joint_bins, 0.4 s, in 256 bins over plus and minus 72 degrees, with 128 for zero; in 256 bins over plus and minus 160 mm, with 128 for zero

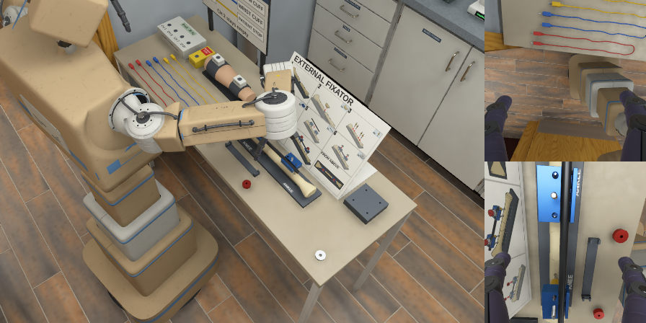R joints 104 49 -118 99 -71 6 -33, 389 -371 124, 0 0 -100, -99 15 0, 126, tips 0 -75 146, 0 74 147. L joints 146 41 -118 127 -75 39 -100, 299 282 326, 0 0 -100, 0 -100 0, 126, tips 0 75 146, 0 -74 147. Torso joints 590. Base. Camera -283 -868 1215, 42 40 -82, 69 -73 0

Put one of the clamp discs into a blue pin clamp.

136 153 124 131 121 127 105 223 128 138 128 128 118 128 128 128 128 128 128 128 128 255 128 128 128 128 128 128 128 128 128 128
